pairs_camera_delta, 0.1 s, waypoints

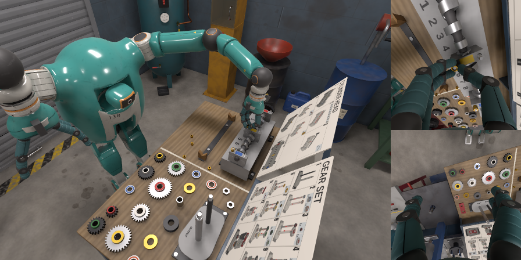R -341 61 543, -1 71 70, 69 -51 52, 126, tips 0 -75 146, 12 74 147, -12 74 147. L 233 -23 961, -3 71 70, 53 61 -59, 1, tips 0 11 145, 12 -7 146, -12 -8 146. Base. Camera 1629, 1 -72 -70

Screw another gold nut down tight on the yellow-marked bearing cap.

R: position x=+1 y=-1 z=+0 rotation rx=-0.2 ry=-0.1 rz=+0.1 | L: position x=+0 y=+1 z=+1 rotation rx=-0.7 ry=+21.7 rz=+20.7 grip=-1 thumb thumb_x=+0 thumb_y=-7 thumb_z=-3 index index_x=+0 index_y=+4 index_z=-2 middle middle_x=+0 middle_y=+5 middle_z=-2 | base forward=+0 left=+0 turn_left=+0.0
